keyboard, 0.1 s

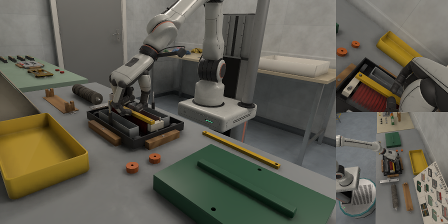R -108 274 687, -1 100 0, -75 -1 -66, 0, tips 25 51 154, 26 81 156, 9 64 89, -14 60 80, -31 60 72. Camera 1145, 1 35 93, 100 -4 0

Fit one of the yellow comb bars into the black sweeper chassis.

> x1 thumb 0 -5 2 index -1 4 2
